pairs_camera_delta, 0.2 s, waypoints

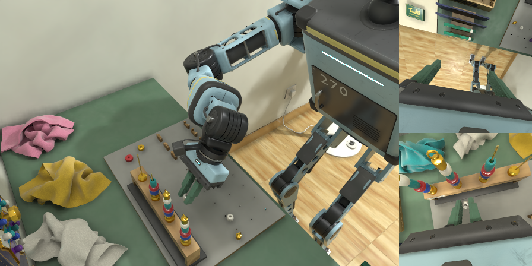R -31 150 740, -43 80 41, -57 -59 57, 16. L 390 93 456, 0 70 72, -57 -59 57, 110. Base. Camera 743, 0 -70 -72

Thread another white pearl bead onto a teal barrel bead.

R: position x=-22 y=-43 z=-19 grip=-7 | L: position x=+0 y=+0 z=+0 | base forward=+0 left=+0 turn_left=+0.0
